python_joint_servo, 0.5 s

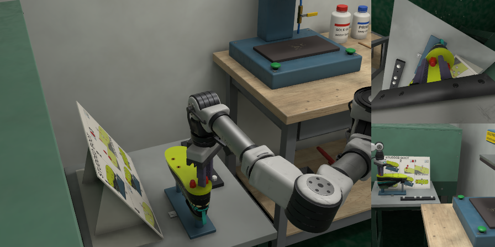R joints -88 94 78 118 80 98 148, 610 202 960, 1 0 -100, -2 100 -1, 24. Torso joints 612. Base. Camera 125 1052 1717, 46 -72 -51, -85 -52 -3
arm.servo_j([-1.538, 1.649, 1.368, 2.060, 1.404, 1.704, 2.579])
arm.gripper.move(0.024)
torso.move(0.612)
base.move(0.000, 0.000, 0.000)

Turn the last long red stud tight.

arm.servo_j([-1.545, 1.673, 1.381, 2.064, 1.392, 1.681, 2.251])
